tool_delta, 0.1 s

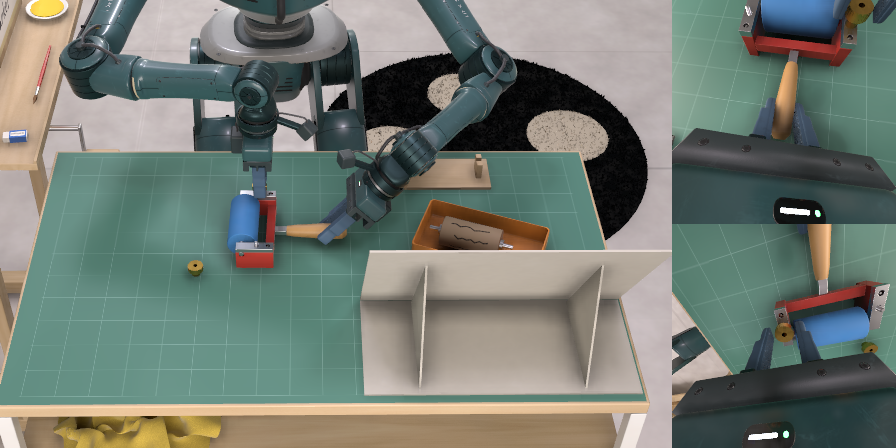R -110 1275 1437, 0 100 0, 0 0 -100, 32. L 4 1325 1373, -68 72 -14, 0 18 98, 25. Base. Camera 1344, 1 69 72, 100 -2 0

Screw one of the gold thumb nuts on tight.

R500500500500500477500 L500500500500500500475 B500500500
